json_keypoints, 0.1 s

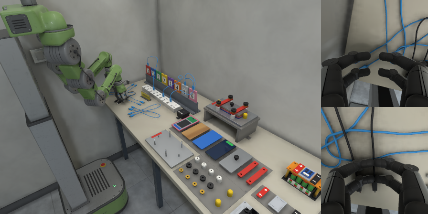R 423 108 804, 8 2 -100, 25 -97 0, 0, tips 19 -7 131, 18 5 132, -18 7 131, -18 -8 131. L 423 266 862, 8 2 -100, 28 -96 0, 14, tips 18 15 130, 18 -15 130, -18 -16 131, -18 15 130. Base. Camera -32 -1146 1557, 45 71 -54, 83 -56 -5
{"right": {"points": [412.7, 105.2, 923.5, 420.3, 117.7, 804.0, 425.3, 98.3, 804.0], "thumb": [18.5, -7.0, 131.4], "index": [18.4, 5.2, 131.8], "middle": [-18.4, 7.0, 130.8], "ring": [-18.4, -8.3, 130.8]}, "left": {"points": [413.0, 263.3, 981.6, 427.9, 250.0, 862.0, 418.2, 282.5, 862.0], "thumb": [18.4, 15.0, 130.4], "index": [18.4, -14.9, 130.5], "middle": [-18.4, -15.6, 130.7], "ring": [-18.4, 15.4, 130.4]}, "base": [0.0, 0.0, 0.000]}

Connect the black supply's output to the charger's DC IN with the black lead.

{"right": {"points": [412.8, 105.3, 935.7, 420.4, 117.8, 816.2, 425.4, 98.4, 816.1], "thumb": [18.5, -2.4, 128.0], "index": [18.4, -2.3, 127.4], "middle": [-18.4, 0.5, 127.2], "ring": [-18.4, -2.3, 127.8]}, "left": {"points": [413.1, 263.3, 981.5, 428.0, 249.7, 862.0, 418.2, 282.7, 862.0], "thumb": [18.4, 15.4, 130.7], "index": [18.4, -15.1, 130.6], "middle": [-18.4, -15.2, 130.5], "ring": [-18.4, 15.7, 130.4]}}
